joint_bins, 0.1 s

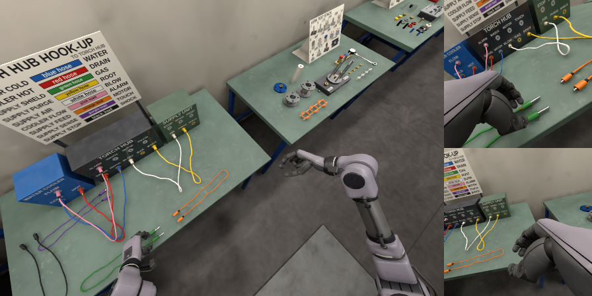R joints -1 42 123 77 -74 28, 420 -242 278, -28 63 -72, 95 27 -14, 23, tips 15 28 124, 22 66 125, 5 66 125, -11 40 66, -27 38 59. L joints -56 5 118 -31 -30 65, 167 321 58, 11 -11 -99, -83 -56 -3, 23, tips 15 -28 124, 22 -66 126, 5 -66 125, -11 -40 66, -27 -37 59. Torso joints 631. Base. Head 0 64. Camera 222 0 873, 44 0 -90, 0 -100 0

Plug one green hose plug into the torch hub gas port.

128 128 128 128 128 128 61 128 128 128 128 128 128 128 128 128 128 128 128 128 128 128 128 128 127 127 129 129 62 128 128 128 128 128 128 128 128 128 128 128 128 128 128 128 128 128 128 128 128 128
